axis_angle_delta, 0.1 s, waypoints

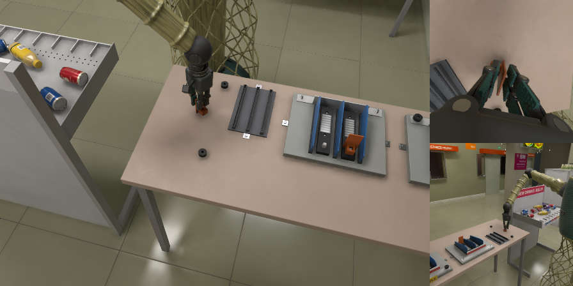R 580 -440 54, 0 0 -100, -99 -14 0, 18. Base. Camera 1289 -841 990, -47 31 -83, 54 84 1

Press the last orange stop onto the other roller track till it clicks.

position: 0.0 0.0 -0.9; rotation: 0.16 -0.96 -0.23 0.2
base: 0.0 0.0 0.0
